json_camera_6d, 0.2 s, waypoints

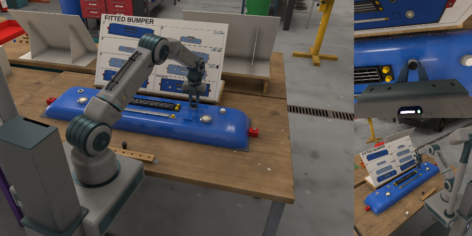R 86 -70 1497, 0 82 57, 97 15 -21, 23. Base. Camera 890, 0 -82 -57
{"arm": {"position": [0.086, -0.070, 1.497], "rotation": [0.252, -0.556, 0.792, 0.968, 0.146, -0.206], "gripper": 0.023}, "base": [0.000, 0.000, 0.000]}

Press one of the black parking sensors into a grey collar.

{"arm": {"position": [0.086, -0.063, 1.502], "rotation": [0.252, -0.554, 0.793, 0.968, 0.145, -0.207], "gripper": 0.000}, "base": [0.000, 0.000, 0.000]}
